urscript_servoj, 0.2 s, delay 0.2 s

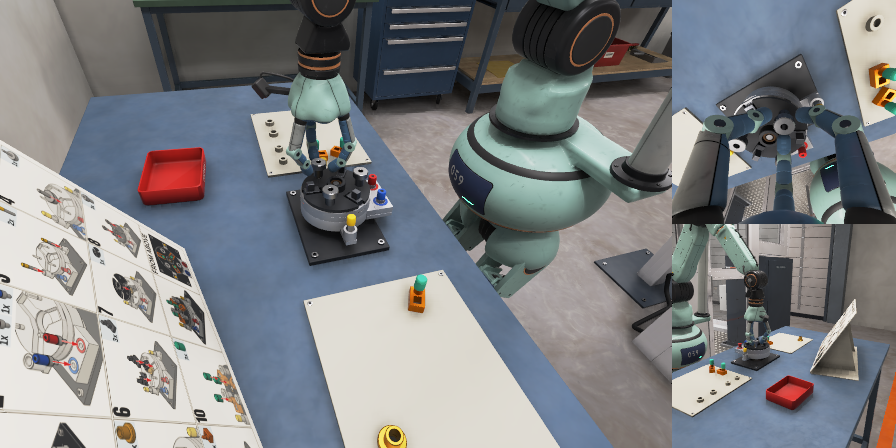R joints -4 20 116 0 39 153, 423 31 108, 0 0 -100, -86 -51 0, 32, tips 0 -24 146, 21 12 146, -21 12 147. Torso joints 298. Base. Camera 565 538 453, -25 -69 -68, -95 30 4
servoj([-0.0707, 0.3415, 2.0190, -0.0059, 0.6734, 2.6783])
rq_move(197)
set_thumb([0.000, -0.024, 0.146])
set_index([0.021, 0.012, 0.146])
set_middle([-0.021, 0.012, 0.147])
set_torso([0.298])
set_base([0.000, 0.000, 0.0000])

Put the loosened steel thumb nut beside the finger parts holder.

servoj([-0.0707, 0.3414, 2.0191, -0.0060, 0.6734, 2.6622])
rq_move(217)
set_thumb([0.000, -0.017, 0.147])
set_index([0.016, 0.009, 0.146])
set_middle([-0.016, 0.009, 0.147])
